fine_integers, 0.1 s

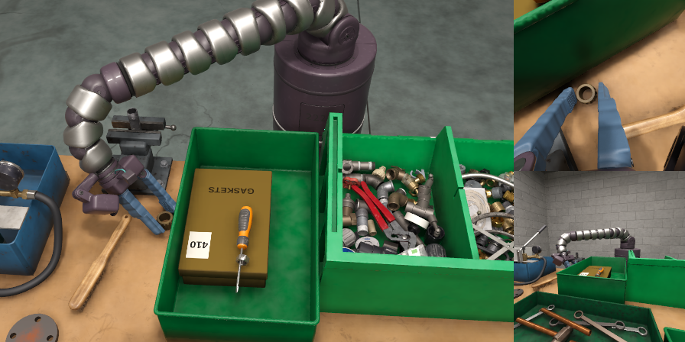R 534 -406 22, 24 55 -80, 92 -39 1, 53. Camera 1275 -99 1127, -65 -5 -76, -7 100 -1
53381,-40619,2164,-22391,-14937,-7525,5290

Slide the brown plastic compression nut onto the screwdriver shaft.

53367,-40650,2163,-22390,-14936,-7564,3612
